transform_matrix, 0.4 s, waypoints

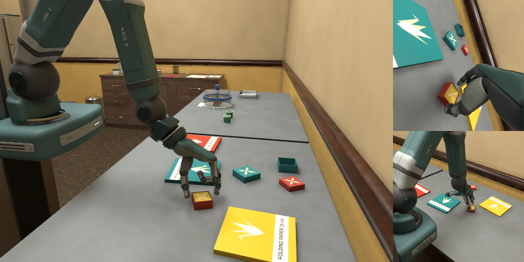R 502 -34 817, 13 -32 -94, 93 36 1, 38, tips 15 10 125, 15 83 125, 6 43 73. Camera 598 -638 1175, -17 93 -31, 98 18 0
matrix: -0.331 0.935 0.130 0.502 0.877 0.356 -0.323 -0.034 -0.348 0.007 -0.938 0.817; gripper: 0.038; thumb: 0.015 0.010 0.125; index: 0.015 0.083 0.125; middle: 0.006 0.043 0.073

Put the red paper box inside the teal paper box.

matrix: -0.332 0.934 0.130 0.501 0.877 0.356 -0.322 -0.034 -0.347 0.007 -0.938 0.811; thumb: 0.015 0.009 0.125; index: 0.015 0.081 0.125; middle: 0.006 0.043 0.074
